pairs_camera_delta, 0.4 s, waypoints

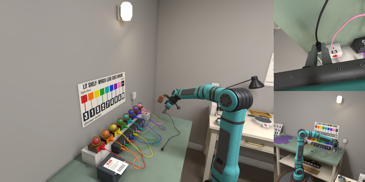R 266 200 1364, -43 76 48, -49 25 -84, 12. Camera 681, 1 -96 -29

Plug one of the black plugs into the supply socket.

position x=-92 y=+38 z=+29 rotation rx=+0.3 ry=-3.1 rz=-0.7 grip=-12
